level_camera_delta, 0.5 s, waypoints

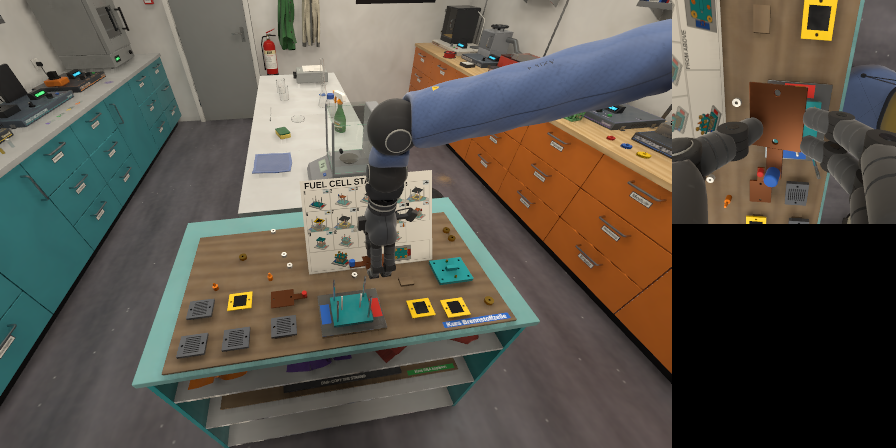R 97 556 471, 0 100 1, 16 1 -99, 37, tips 0 -32 176, 15 27 177, -15 27 177. Base. Head -4 42. Camera 753, 0 67 74, 100 0 0

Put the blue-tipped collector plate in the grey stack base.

R433530459499500500485t500525491i500483495m500483495 B500500500 E499500
